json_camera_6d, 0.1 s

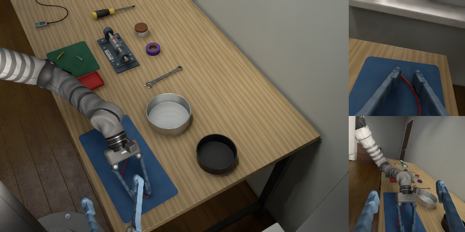R -143 177 795, -21 -75 63, 89 -42 -20, 124. L -102 234 1048, 38 92 13, -87 40 -30, 27. Camera 1006, 0 -59 -81
{"right": {"position": [-0.143, 0.177, 0.795], "rotation": [-0.413, -0.517, -0.749, 0.885, -0.421, -0.198], "gripper": 0.124}, "left": {"position": [-0.102, 0.234, 1.048], "rotation": [0.322, -0.005, -0.947, -0.866, 0.403, -0.297], "gripper": 0.027}}

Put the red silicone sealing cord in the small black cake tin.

{"right": {"position": [-0.143, 0.177, 0.795], "rotation": [-0.413, -0.517, -0.750, 0.885, -0.421, -0.198], "gripper": 0.124}, "left": {"position": [-0.102, 0.235, 1.050], "rotation": [0.321, -0.006, -0.947, -0.865, 0.404, -0.296], "gripper": 0.017}}
